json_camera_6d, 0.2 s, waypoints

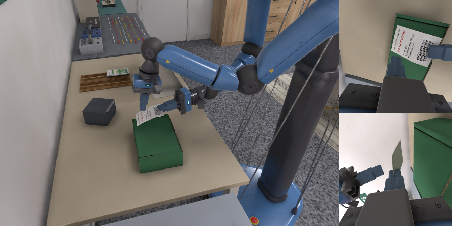R -31 -17 948, -90 34 -27, 11 78 62, 0. L -98 -25 880, -20 78 59, 96 3 29, 0. Base. Camera 1492, -1 -81 -58
{"right": {"position": [-0.031, -0.017, 0.948], "rotation": [-0.424, -0.524, 0.739, 0.110, 0.779, 0.617], "gripper": 0.000}, "left": {"position": [-0.098, -0.025, 0.880], "rotation": [-0.216, -0.620, 0.755, 0.955, 0.025, 0.294], "gripper": 0.000}, "base": [0.000, 0.000, 0.000]}

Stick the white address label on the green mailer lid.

{"right": {"position": [-0.023, 0.016, 0.940], "rotation": [-0.463, -0.512, 0.723, 0.109, 0.777, 0.620], "gripper": 0.000}, "left": {"position": [-0.098, -0.025, 0.881], "rotation": [-0.225, -0.619, 0.753, 0.953, 0.020, 0.301], "gripper": 0.000}, "base": [0.000, -0.001, 0.001]}
